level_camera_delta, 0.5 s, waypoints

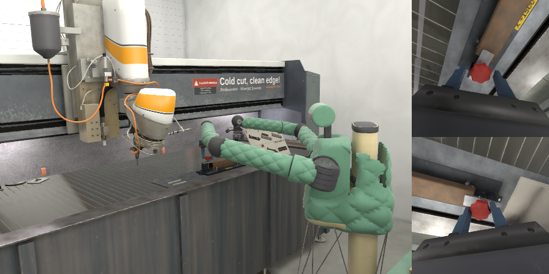R 220 497 2552, 0 100 0, 33 0 94, 42. L -1 507 2344, 0 100 0, 83 0 -56, 62. Base. Camera 613, 0 15 99, 100 3 0

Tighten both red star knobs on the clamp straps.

R501511500500500500490 L500500500 B500500500
